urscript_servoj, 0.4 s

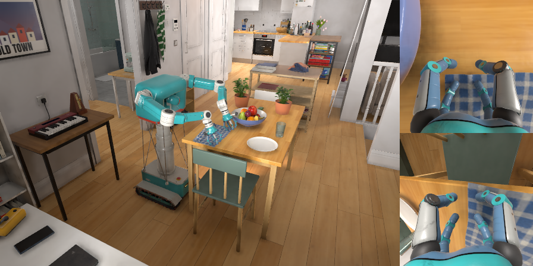R joints 79 38 -77 89 58 -72 -64, 581 -125 21, 42 1 -91, -65 70 -30, 48, tips 0 -31 123, 31 0 123, 0 31 123, -30 0 123. L joints 80 41 -79 90 -121 70 28, 585 143 21, 43 0 -90, 66 -69 31, 48, tips 0 31 123, 31 0 123, 0 -31 123, -31 0 123. Torso joints 329. Base. Camera 1305 -1603 931, -45 77 -45, 87 50 -1
servoj([1.3747, 0.6715, -1.3401, 1.5566, 1.0160, -1.2543, -1.1117]) # right
rq_move(158) # right
set_thumb([0.000, -0.031, 0.123]) # right
set_index([0.031, 0.000, 0.123]) # right
set_middle([0.000, 0.031, 0.123]) # right
set_ring([-0.030, 0.000, 0.123]) # right
servoj([1.3883, 0.7102, -1.3706, 1.5633, -2.1076, 1.2287, 0.4921]) # left
rq_move(158) # left
set_thumb([0.000, 0.031, 0.123]) # left
set_index([0.031, 0.000, 0.123]) # left
set_middle([0.000, -0.031, 0.123]) # left
set_ring([-0.031, 0.000, 0.123]) # left
set_torso([0.329])
set_base([0.000, 0.000, 0.0000])

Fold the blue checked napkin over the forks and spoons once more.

servoj([1.3704, 0.6633, -1.3444, 1.5611, 1.0058, -1.2573, -1.0969]) # right
rq_move(182) # right
set_thumb([0.000, -0.023, 0.123]) # right
set_index([0.025, 0.000, 0.123]) # right
set_middle([0.000, 0.026, 0.123]) # right
set_ring([-0.022, 0.000, 0.123]) # right
servoj([1.3825, 0.7019, -1.3763, 1.5718, -2.1199, 1.2325, 0.5116]) # left
rq_move(185) # left
set_thumb([0.000, 0.023, 0.123]) # left
set_index([0.025, 0.000, 0.123]) # left
set_middle([0.000, -0.024, 0.123]) # left
set_ring([-0.024, 0.000, 0.123]) # left
set_base([0.000, 0.000, -0.0001])
